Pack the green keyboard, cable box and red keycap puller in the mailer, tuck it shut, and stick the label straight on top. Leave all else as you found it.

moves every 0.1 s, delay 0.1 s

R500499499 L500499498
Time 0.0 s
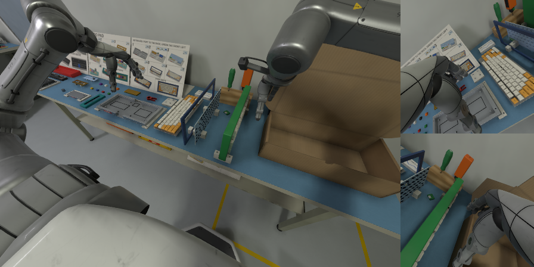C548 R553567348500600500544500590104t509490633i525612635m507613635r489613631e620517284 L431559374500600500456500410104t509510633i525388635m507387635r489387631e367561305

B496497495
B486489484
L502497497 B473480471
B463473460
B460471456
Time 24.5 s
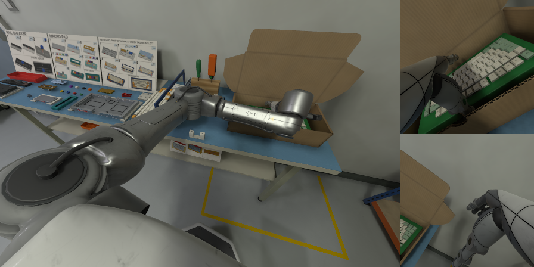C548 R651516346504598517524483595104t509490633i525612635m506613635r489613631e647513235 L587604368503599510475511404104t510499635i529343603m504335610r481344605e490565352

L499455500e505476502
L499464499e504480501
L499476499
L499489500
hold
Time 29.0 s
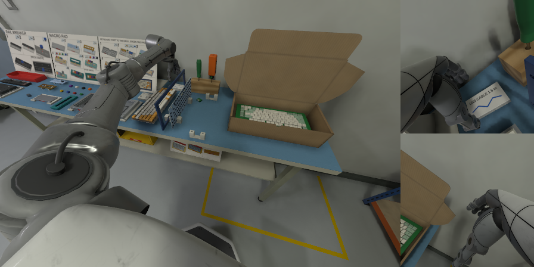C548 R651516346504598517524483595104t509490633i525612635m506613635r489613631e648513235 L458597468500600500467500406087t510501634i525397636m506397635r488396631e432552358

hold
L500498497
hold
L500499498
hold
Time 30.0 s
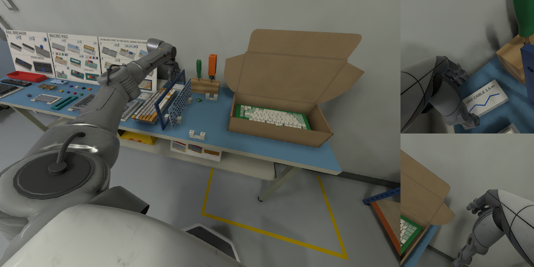C548 R651516346504598517524483595104t509490633i525612635m506613635r489613631e648513235 L458601468500600500467500406078t511495634i525401636m506402635r488401631e432554358

L500524498t501495500i500504500m500505500r500505500
L500519498t501495500i500504500m500505500r500505500
L499514497t501495500i500504500m500505500r500505500
L500510497t501495500i500504500m500505500r500505500
L501505498t501496500i500504500m500505500r500505500
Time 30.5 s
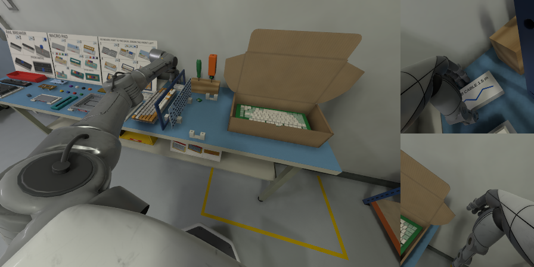C548 R651516346504598517524483595104t509490633i525612635m506613635r489613631e648513235 L457612468500600500467500406063t512487634i524407636m506410635r489409631e433560357

L500501498t501496500i500504500m500505500r500505500
Li500505500m500505500r500505500
Lt500502500i500505500m500505500r500505500
Li500505500m500499500r500505500
Li500505500r500499500
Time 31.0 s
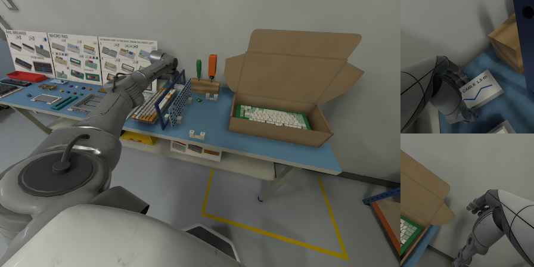C548 R651516346504598517524483595104t509490633i525612635m506613635r489613631e648513235 L458613468500600500467500406054t513486634i524414636m506416635r489416631e433561357

Li500505500m500498500r500498500
Li500505500
Lt500493500i500502500m500502500r500501500
Lt501486499i500505499m500504499
Lt501480498i500508498m500505499r500502500
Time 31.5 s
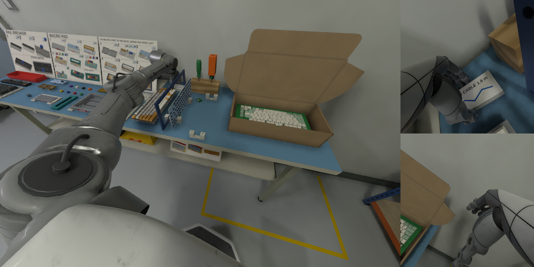C548 R651516346504598517524483595104t509490633i525612635m506613635r489613631e648513235 L458613468500600500467500406053t513486634i525418636m506415635r489416631e433561357

Lt501483498i499510498r500503500
Lt501483498i499513498m500505500
Lt501483497m500505499
L501499497t501483497r500503499
L501498496t501482497i499512498
L501498496t501482497
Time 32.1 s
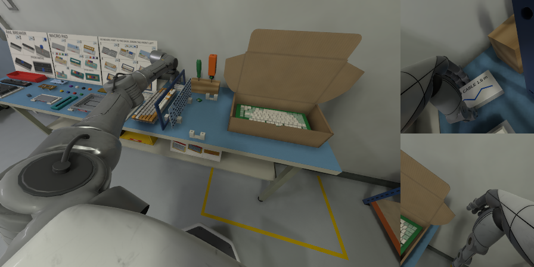C548 R651516346504598517524483595104t509490633i525612635m506613635r489613631e648513235 L458613468500600500467500406050t513484634i525418635m506417635r489417631e433561357

Lt501482497i499511498r500502500
Lt501482497
Lt501482497
L500497498t501482497
L500493498t501482497
L500487498t501482497
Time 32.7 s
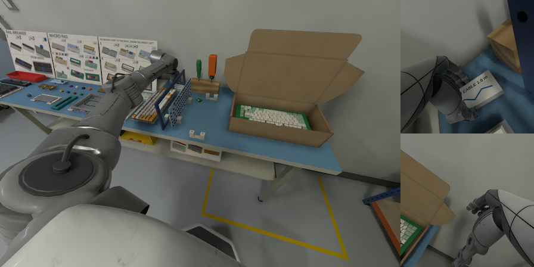C548 R651516346504598517524483595104t509490633i525612635m506613635r489613631e648513235 L458613467500600500467500406050t513484634i525418635m506417635r489417631e432561357

L500480498t500482497
L500477497t500482497
L500480497t500482497
L499486498t500482497
Lt500482497
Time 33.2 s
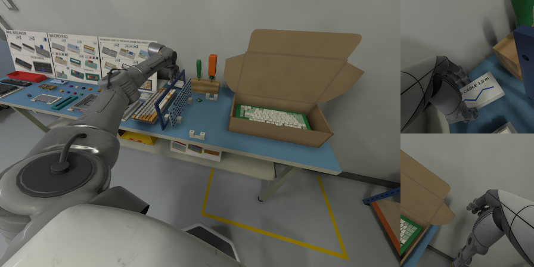C548 R651516346504598517524483595104t509490633i525612635m506613635r489613631e648513235 L458604467500600500467500406050t513484634i525418635m506417635r489417631e431557357

Lt500482497
Lt500482497
Lt500482497
L500495498t500482497
L500484498t500482497
L500471498t500482497
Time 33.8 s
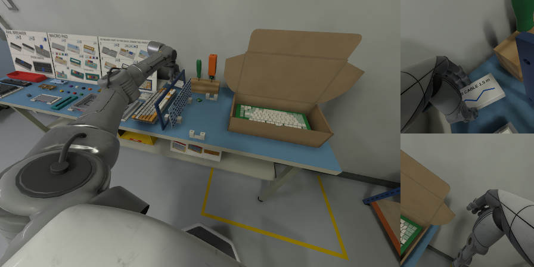C548 R651516346504598517524483596104t509490633i525612635m506613635r489613631e648513235 L458603467500600500467500406050t513484634i525418635m506417635r489417631e431556357

L501456498t500482497
L500447497t500482497e510470505
L500443497t500482497
L503446493t500482497
L511454483t500482497
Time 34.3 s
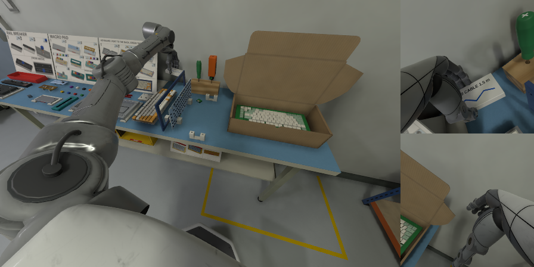C548 R651517346504598517524482596104t509490633i525612635m506613635r489613631e648513234 L458582467500600500467500406050t513484634i525418635m506417635r489417631e432546358

L519463472t500482497
L525479462499499500500t500482497e471498491
L530492456499499500500t500482497
L532499453499499500500t500482497
L533500453t500482497
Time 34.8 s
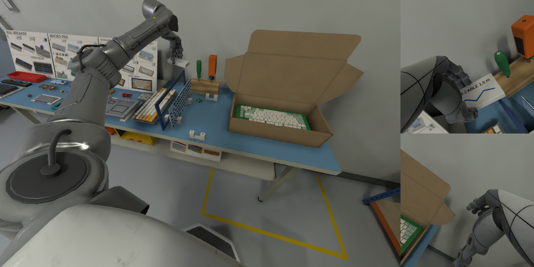C548 R651516346504598517524483595104t509490633i525612635m506613635r489613631e648513235 L469565453499600501468500405050t513484634i525418635m506417635r489417631e419541354

L532500454t500482497
L533500454499499499500t500482497
L533500454t500482497
L533500453t500482497e500500500
L533500453498500500500t499482497m500504500
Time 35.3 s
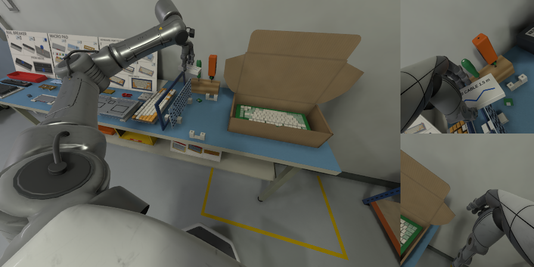C548 R651516346504598517524483596104t509490633i525612635m506613635r489613631e648513235 L486565429500600501470501405050t513484634i525418635m506417635r489417631e412543351

L533500454498499500500t499482497
L535502457t499482497
L539504460t499482497
L543507465499499500500t499482497
L547510471t499482497e538508514
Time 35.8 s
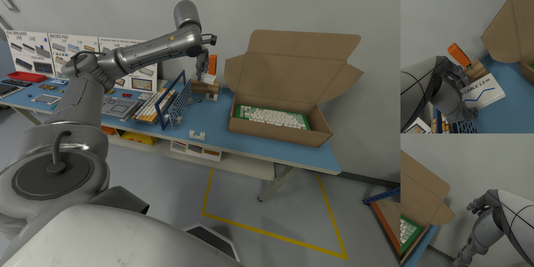C548 R651516346504598517524483596104t509490633i525612635m506613635r489613631e648513235 L505566407500600501471501404050t513484634i525418635m506417635r489417631e417544353

L549512478t499482497e543507514
L551514483t499482497e546510511
L551515485500499500500t499482497e548509509
L550515486t499482497r501503499
L550515486500499499500t499482497
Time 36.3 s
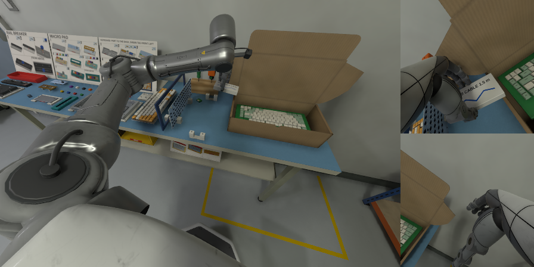C548 R651516346504598517524483595104t509490633i525612635m506613635r489613631e648513235 L531574396499600500473500404050t513484634i525418635m506417635r489417631e439548360

L550515486t499482497
L550515486t499482497
L547518486t499482497r500502500
L539525488501499500500t499482497
L529532492t499482497e528516494
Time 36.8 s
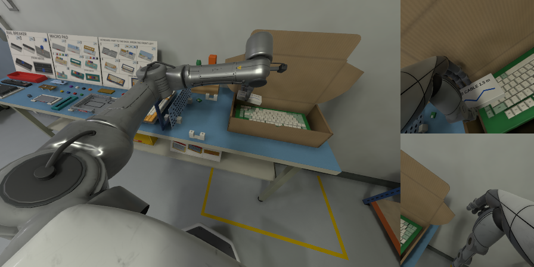C548 R651516346504598517524483595104t509490633i525612635m506613635r489613631e647513235 L558582389499600499474499403050t513484634i525418635m506417635r489417631e464553360

L515538496t499482497e513521495
L504538498t499482497r500503500e503523496
L499532499t499482497e499519497
L498522500500500499500t499482497e499513498
L499510500t499482497
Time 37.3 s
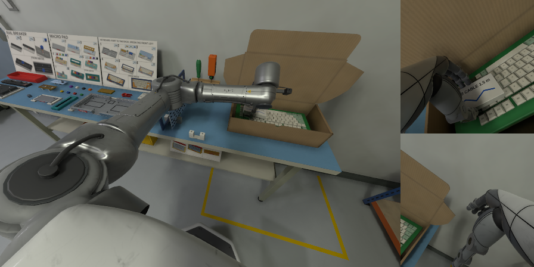C548 R651516346504598517524483595104t509490633i525612635m506613635r489613631e647513235 L567601387499600500475500403050t513484634i525418635m506417635r489417631e471562358

Lt499482497
Lt499482497
L498502500t499482497
Lt499488498i499507499m500502499r500502500
Lt500497500i500502500m500501500r500501500
Lt500501500i500499500m500499500r500499500
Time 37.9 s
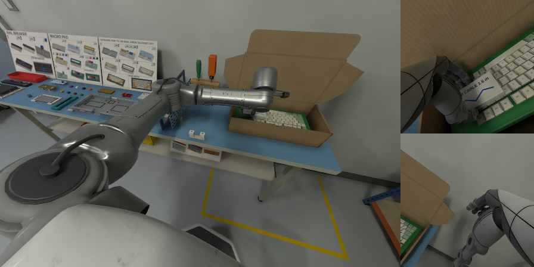C548 R651516346504598517524483595104t509490633i525612635m506613635r489613631e647513235 L567603387500600500475500403050t513485634i525419635m506418635r489417632e471564358

L499502499
Li500499500m500499500r500498500
Lt500501500i500499500m500498500
Lt500503500i500496500m500496500r500496500
Lt499505500i500492500m500493500r500493500
Lt499503500m500495500
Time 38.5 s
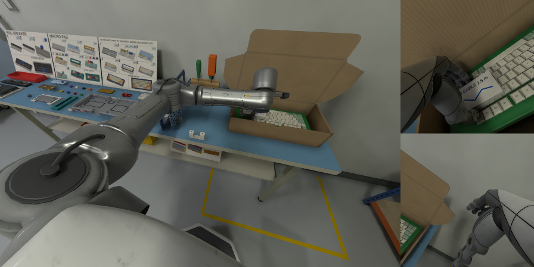C548 R651516346504598517524483595104t509490633i525612635m506613635r489613631e647513235 L567603387500600500475500403056t512487634i525416635m506414635r489414632e471564358

Lt500501500i500497500
Lt500499500
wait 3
L498495500
L498485500
L497473500
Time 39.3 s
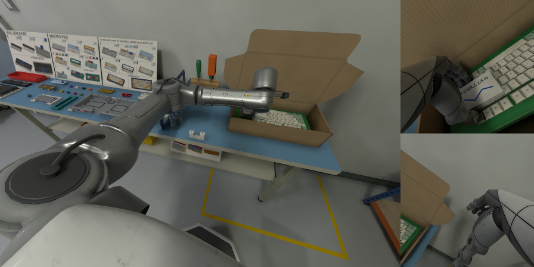C548 R651516346504598517524483595104t509490633i525612635m506613635r489613631e647513235 L567603387500600500475500403064t512489634i525409635m506410635r489409631e471564358

L494459501
L486453503500499500500e495473505
L471459506500497500500
L458469510500496500500
L450477512500496500500
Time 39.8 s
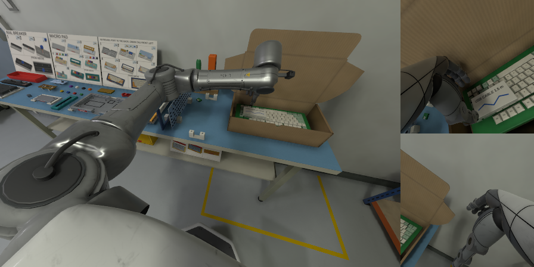C548 R651516346504598517524483595104t509490633i525612635m506613635r489613631e647513235 L561583389500600500477500403064t512489634i525410635m506409635r489409631e466553360

L448482513499495500500
L448484513499495501500e458491500
L448485513500495501500e458491498
Re499499503 L448484512500495501500e459491496
L447484512499495500500e460492495
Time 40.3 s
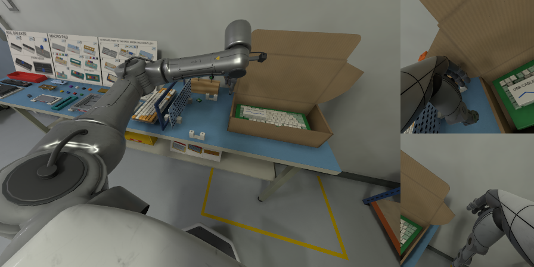C548 R651516346504598517524483595104t509490633i525612635m506613635r489613631e647513235 L534574395500600501485501401064t512489634i525410635m506409635r489409631e444549360

L447485513499495500500e459491493
L448486514500496501500
L448489514500496501500
L447491515500495500500
L447495516500495500500
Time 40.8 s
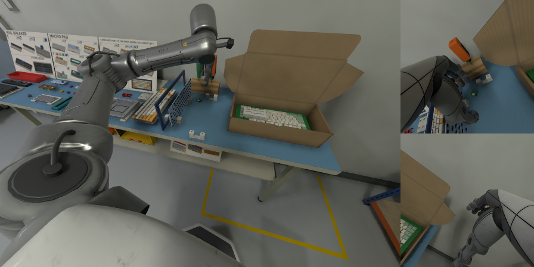C548 R651516346504598517524483595104t509490633i525612635m506613635r489613631e648513235 L507567402500600500494500400064t512489634i525410635m506409635r489409631e421544355

L447497516500495501500
L448498516500495501500
L448499516500495500500e470491482
L447499516500495500500
L447499516500495500500
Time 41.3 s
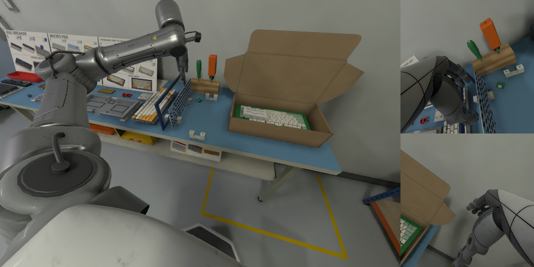C548 R651516346504598517524483595104t509490633i525612635m506613635r489613631e648513235 L479565411500600500503500400064t512489634i525410635m506409635r489409631e402540345

L447499517500495500500
L448499516500495500500
L448499516501495501500
L448499516501495501500
L448499516500495500500
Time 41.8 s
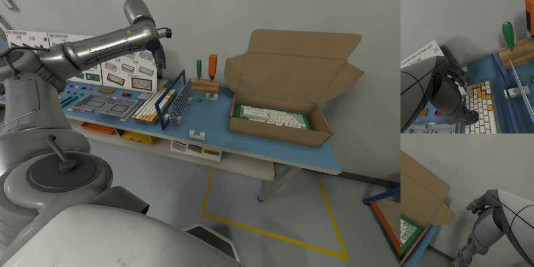C548 R651516346504598517524483595104t509490633i525612635m506613635r489613631e648512235 L451565420500600500512500401064t512489634i525410635m506409635r489409631e389536335

L448499516500495500500
L448498516501496500500e490492488
L448498516501496500500
L448498516501495501500
L449500516501495501500
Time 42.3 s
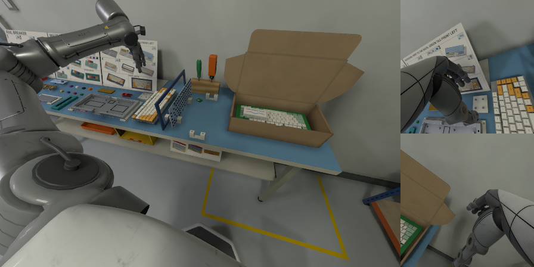C548 R651516346504598517524483595104t509490633i525612635m506613635r489613631e648512235 L422565429501600499519499402064t512489634i525410635m506409635r489409631e383532327

L449499516501495501500
L448499516501495500500
L448499515501495500500
L450501515501495501500
L453509515500495501500
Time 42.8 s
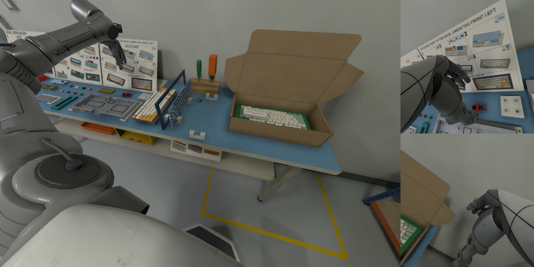C548 R651516346504598517524483595104t509490633i525612635m506613635r489613631e648512235 L394565437501600500528499404064t512489634i525410635m506409635r489409631e382533327

L460520513500496501500
L475536508
L489547503501499501500e498514499
L497553500501499501500e496515496
L500550498e497518498
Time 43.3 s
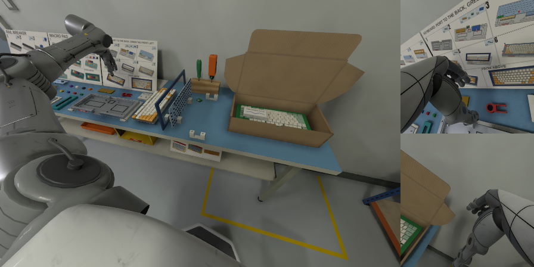C548 R651516346504598517524483596104t509490633i525612635m506613635r489613631e648512235 L377580443501600499533499406064t512489634i525410635m506409635r489409631e385539330

L502541498
L502528499
L501513499
hold
hold
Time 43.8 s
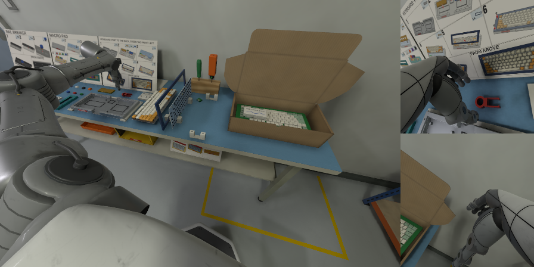C548 R651516346504598517524483596104t509490633i525612635m506613635r489613631e648512235 L376599443500600500534500406064t512489634i525410635m506409635r489409631e383546330

L501498498
L501500498t500497500i500503500m500503500r499502500
L500506499t501494500i500505500m500505500r499505500
L500512500i500505500m500505500r500505500
L500519500t501495500i500505500m500505500r500505500
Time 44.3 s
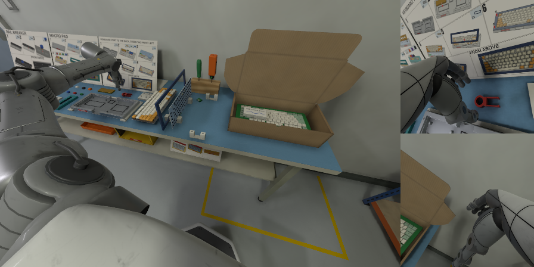C548 R651516346504598517524483595104t509490633i525612635m506613635r489613631e648512235 L376600443500600500534500406058t512487634i525412635m506412635r488411631e383546330

L500523499500499500500t501496500i500505500m500505500r500505500
L501522499i500505500m500505500r500505500
L500517499t501497500i500505500m500505500r500505500
L500512498t500497500i500505500m500505500r500505500
L501508498t501497500i500505500m500505500r500505500
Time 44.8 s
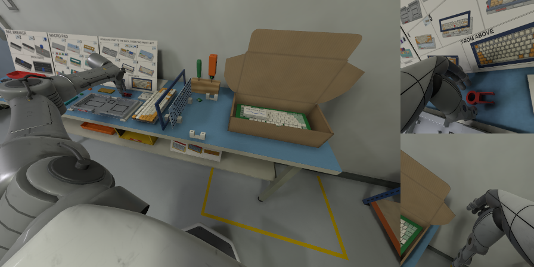C548 R651516346504598517524483596104t509490633i525612635m506613635r489613631e648512235 L376611444500600499535499406044t514481634i525420635m506420635r489419632e384552331

L501503498t501497500i500505500m500505500r500506500
Lt501496500i500505500m500505500r500505500
Li500505500m500505500r500506500
Lt501497501i500505500m500505500r500506500
Lt500497501i500506500m500505500r500506500
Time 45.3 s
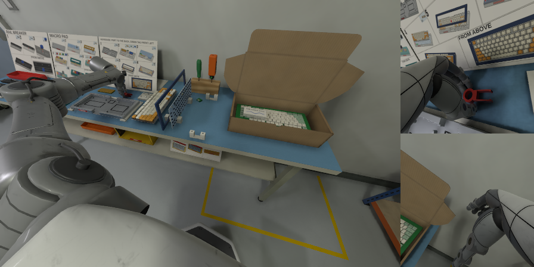C548 R651516346504598517524483595104t509490633i525612635m506613635r489613631e648512235 L376613444500600500535500406031t514475634i525427636m506428635r489428632e384553331

Lt501496500i500506500m500505500r500506500
Lt501494500i500507500m500505500r500506500
Lt501496500i500507500m500506500r500506500
Lt500495499i499504499m500502499
Lt501487497i499507497m500502498
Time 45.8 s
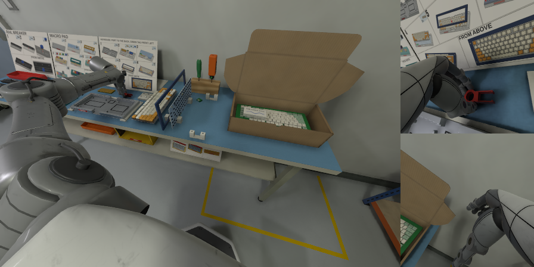C548 R651516346504598517524483595104t509490633i525612635m506613635r489613631e648512235 L376613444500600500535500406023t515473635i526433637m506435636r489437632e384553331

Lt502480494i498509496m500503497
Lt502481494i498510496m500505497
L500498499t502481495i498512496m500507498r500501500
L500494499t501483495i498513496
L500488499t501483495
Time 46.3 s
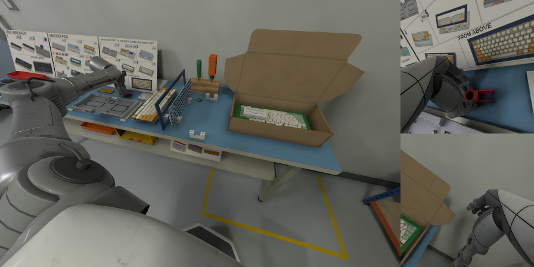C548 R651516346504598517524483596104t509490633i525612635m506613635r489613631e648512235 L376613444500600500535500406020t515470634i525432636m507434635r489440632e384553331

L501480498t501482495
L501477498t501482495
L500480498t501482495
L500486499t501482495
Lt501482495
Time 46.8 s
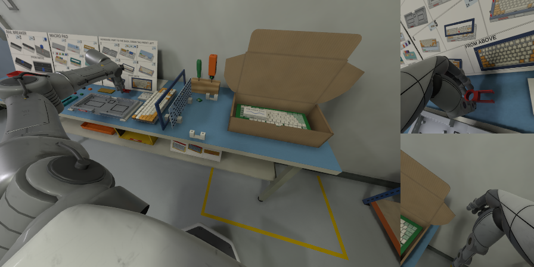C548 R651516346504598517524483595104t509490633i525612635m506613635r489613631e648512235 L376605444500600500535500406020t515470634i525433636m507435636r489440632e384549330

L501497499t501482495
Lt501482495
Lt501482495
L500498498t501482495
Lt501482495
L500490499t501482495
L501479499t501482495i499512496
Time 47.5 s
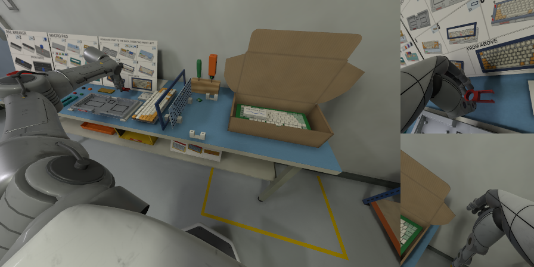C548 R651516346504598517524483596104t509490633i525612635m506613635r489613631e648512235 L376604444500600500535500406020t515470634i525433636m507435636r489440632e384548330

L507467496t501482495
L515459494500501500500t501482495
L524463491500503500500t501482495
L533474489500504500500t501482495
L537482488500504500500t501482495e498488497
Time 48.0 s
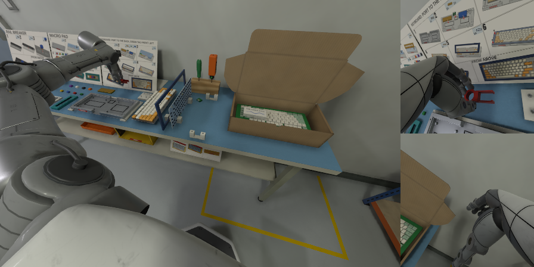C548 R651516346504598517524483595104t509490633i525612635m506613635r489613631e648512235 L382588442500600500533500406020t515470634i526433636m507435636r489440632e382542328

L538485487500503500500t501482495
L539485487500503499500t501482495
L539486487500504499500t501482495
L539486487499504499500t501482495
L539486487499504500500t501482495
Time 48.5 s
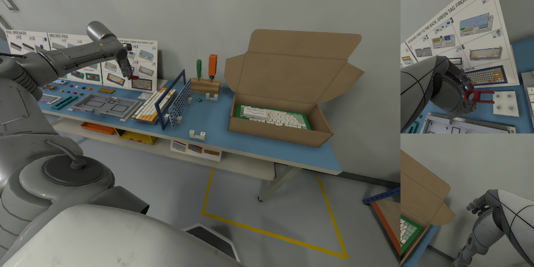C548 R651516346504598517524483596104t509490633i525612635m506613635r489613631e648512235 L402580436500600501527501404020t515470634i526433636m507435636r489440632e381536326

L539486487500504500500t501482495
L539486487500504499500t501482495
L539486487499504499500t501482495
L539487487499504500500t501482495
L540486487500504500500t501482495
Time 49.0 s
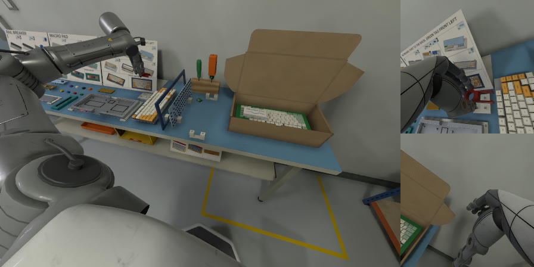C548 R651516346504598517524483596104t509490633i525612635m506613635r489613631e648512235 L423574430500600500520500402020t515470634i526433636m507435636r489440632e382535328

L540486487500504499500t501482495
L539486487500504499500t501482495e513500513
L539486487499504500500t501482495
L538486487499504500500t501482495
L538486488500503500500t501482495
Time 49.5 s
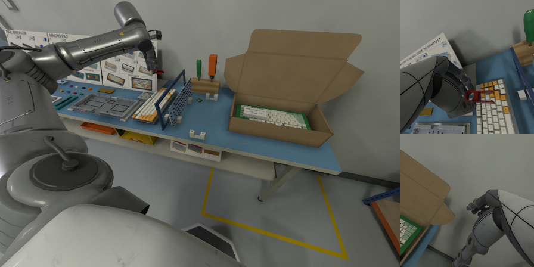C548 R651516346504598517524483595104t509490633i525612635m506613635r489613631e648512235 L444567424500600500513500401020t515470634i526433636m507435636r489440632e388536333

L538486488500503500500t501482495
L539487487500504500500t501482495
L533489488500504500500t501482495
L525491491t501482495
L514494495499501499500t501482496
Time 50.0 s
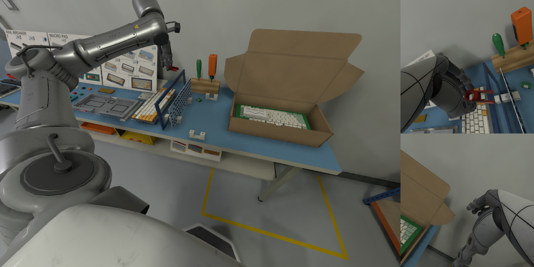C548 R651516346504598517524483595104t509490633i525612635m506613635r489613631e647512235 L463560418499600500507500400020t515470634i526433636m507435636r489440632e396537341

L505497497t501482496m500507497
L500498499t501482495
Lt501482495
Lt501482495m499507497
Lt501482495
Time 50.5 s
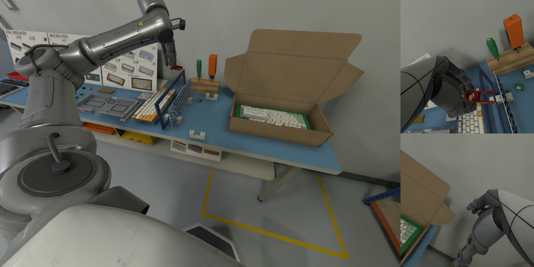C548 R651516346504598517524483595104t509490633i525612635m506613635r489613631e648512235 L467559417500600499506499400020t515471634i526433636m507435636r489440632e399537343

Lt501482495
L499500500t501482495
Lt501482495
Lt501482495
Lt501482495
Lt501482495
Lt501482495 B500498500
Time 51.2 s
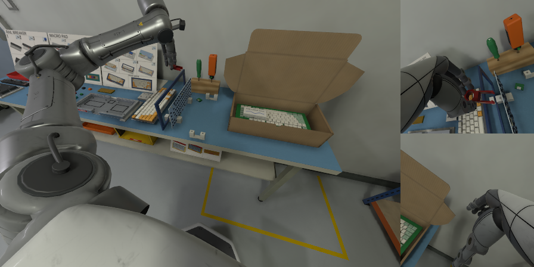C548 R651516346504598517524483595104t509490633i525612635m506613635r489613631e648512235 L467559418500600499506499400020t515470634i526433636m506435635r489440632e399537343

Lt501482495 B502490500
Lt501482495 B504476500
Lt501482495 B506462499
L506497497501500501500t501482495 B508451499
Lt501482495 B509444499
